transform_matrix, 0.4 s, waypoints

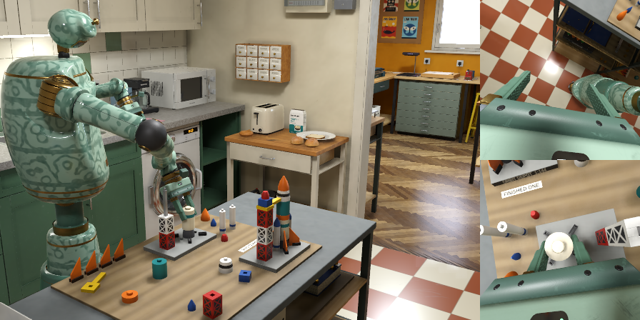R 419 -196 103, 35 -37 -86, -72 -70 0, 43. L 264 443 270, 43 -25 -87, -51 -86 0, 110. Base. Camera 293 -1834 759, 18 95 -27, 98 -18 0
right matrix: 0.602 -0.717 0.352 0.419 -0.617 -0.697 -0.365 -0.196 0.507 0.003 -0.862 0.103; gripper: 0.043
left matrix: 0.747 -0.505 0.432 0.264 -0.439 -0.863 -0.250 0.443 0.499 -0.003 -0.867 0.270; gripper: 0.110
base: 0.000 0.000 0.000

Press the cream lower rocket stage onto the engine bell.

right matrix: 0.606 -0.712 0.354 0.419 -0.614 -0.702 -0.361 -0.196 0.506 0.001 -0.863 0.103; gripper: 0.055
left matrix: 0.747 -0.505 0.432 0.265 -0.439 -0.863 -0.250 0.443 0.499 -0.003 -0.867 0.271
base: 0.000 0.000 -0.001
